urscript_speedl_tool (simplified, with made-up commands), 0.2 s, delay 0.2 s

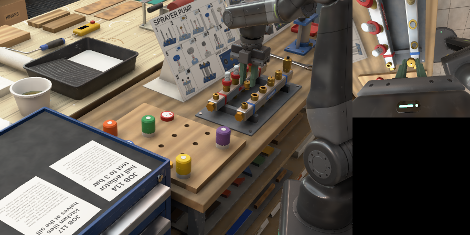R 226 704 1358, 0 100 -1, 82 0 -58, 23. Base. Camera 846, 0 53 85, 100 0 0

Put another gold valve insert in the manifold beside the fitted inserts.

speedl(in_tool([0.163, 0.020, 0.036, 0.00, 0.00, 0.00]), a=5)
rq_move(222)
set_base([0.000, 0.000, 0.00])
